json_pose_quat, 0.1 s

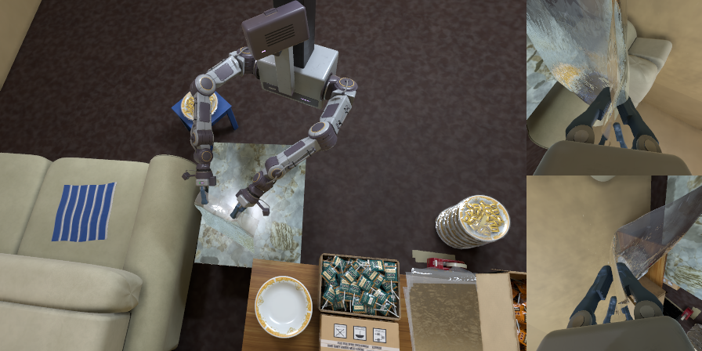R 662 -101 769, 81 36 -46, -41 -20 -89, 1. L 662 33 766, 82 -34 -46, 42 -20 89, 2. Base. Camera 821 399 1987, -27 -26 -93, -44 89 -12
{"right": {"position": [0.662, -0.101, 0.769], "rotation": [0.432, -0.720, 0.460, -0.288], "gripper": 0.001}, "left": {"position": [0.662, 0.033, 0.766], "rotation": [0.429, 0.717, 0.465, 0.291], "gripper": 0.002}, "base": [0.000, 0.000, 0.000]}

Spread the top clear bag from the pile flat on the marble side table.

{"right": {"position": [0.613, -0.102, 0.741], "rotation": [0.430, -0.722, 0.465, -0.280], "gripper": 0.000}, "left": {"position": [0.612, 0.032, 0.737], "rotation": [0.428, 0.721, 0.467, 0.281], "gripper": 0.000}}
